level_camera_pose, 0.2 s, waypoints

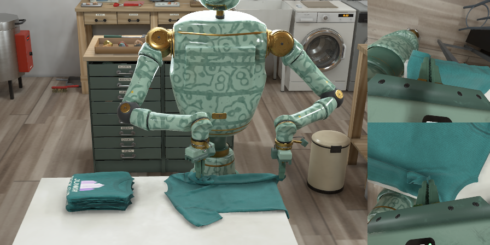R 67 958 1789, 1 100 0, -76 1 -65, 4. L 393 990 1846, 1 100 0, -1 0 -100, 3. Base. Camera 1803, 0 38 92, 100 -1 0
R517739697501600500424501435004 L598747712501600500499500400003 B500500500

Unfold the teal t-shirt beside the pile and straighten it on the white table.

R517736704500600501427501432001 L598747712501600500500500400000
